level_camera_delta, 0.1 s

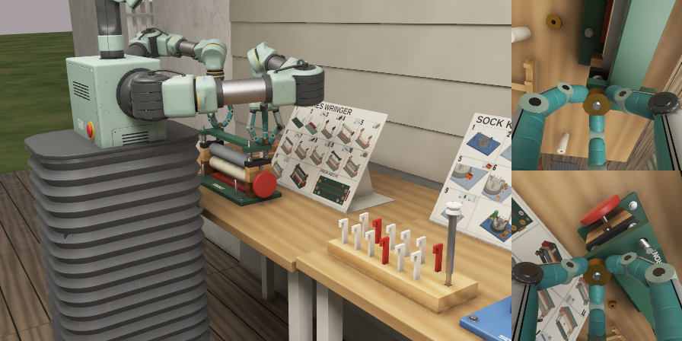R 17 381 1624, 0 100 0, -85 0 52, 21, tips 0 -19 144, 16 9 144, -16 9 144. L -141 381 1879, 0 100 0, -31 0 -95, 22, tips 0 19 145, 16 -9 145, -16 -9 145. Base. Camera 566, -1 28 96, 100 3 0

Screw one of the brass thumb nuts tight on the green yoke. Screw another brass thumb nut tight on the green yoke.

R500499500500572500485t500525485i464484472m533479472 L500498501500572500485t500475485i469516478m532519475 B500500500
